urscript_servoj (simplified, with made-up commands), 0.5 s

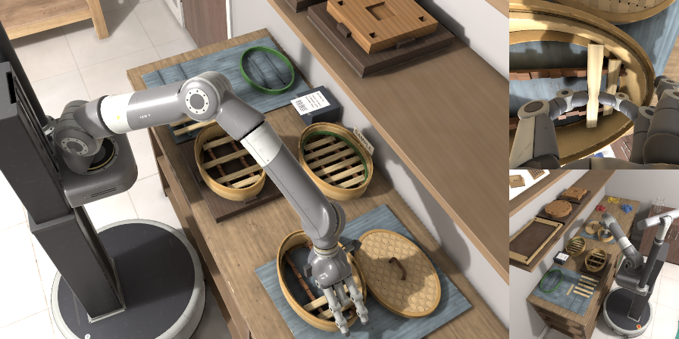R joints 27 60 -33 73 13 47 13, 539 -571 857, 4 -31 -95, 9 -95 31, 14, tips 0 -21 158, 30 108 169, 0 17 160, -30 112 167. Torso joints 752. Base. Camera 148 -1014 2134, 23 57 -79, 93 -37 0
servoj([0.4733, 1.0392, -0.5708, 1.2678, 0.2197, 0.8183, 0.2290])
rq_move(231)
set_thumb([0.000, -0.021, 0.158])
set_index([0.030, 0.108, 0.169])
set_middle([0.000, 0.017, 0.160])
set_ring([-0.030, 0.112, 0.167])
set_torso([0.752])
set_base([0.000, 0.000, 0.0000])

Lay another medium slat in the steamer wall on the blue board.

servoj([0.4747, 1.0406, -0.5665, 1.2685, 0.2223, 0.8196, 0.2266])
rq_move(222)
set_thumb([0.000, -0.024, 0.158])
set_middle([0.000, 0.020, 0.160])
set_ring([-0.030, 0.112, 0.168])
set_base([0.000, 0.000, 0.0001])
